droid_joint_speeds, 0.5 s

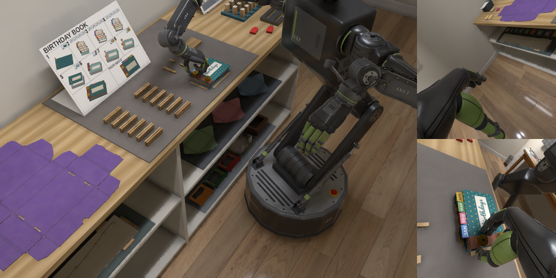R joints 89 56 -107 87 -64 98 43, 380 -330 858, 1 1 -100, -97 25 -1, 33, tips 15 22 125, 24 71 125, 7 71 125, -10 40 66, -21 39 59. L joints 92 88 -63 119 85 -83 31, 402 390 1098, 0 0 -100, -100 0 0, 96, tips 15 12 123, 21 -106 124, 4 -106 125, -13 -107 122, -28 -104 102. Torso joints 398. Base. Camera 1096 944 1990, -36 -59 -73, -85 53 -2

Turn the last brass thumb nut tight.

[0.17, -0.18, -0.23, 0.58, -0.86, 0.24, -1.27, 0.65, 0.000, 0.000, 0.000, 0.000, 0.000, 0.000, 0.000, 0.000, 0.000, 0.000, 0.000, 0.000, 0.000, 0.000, 0.000, 0.01, -0.01, 0.01, -0.01, 0.01, -0.01, 0.00, 0.00, 0.000, 0.000, 0.000, 0.000, 0.000, 0.000, 0.000, 0.000, 0.000, 0.000, 0.000, 0.000, 0.000, 0.000, 0.000, -0.004, 0.000, 0.000, 0.000]
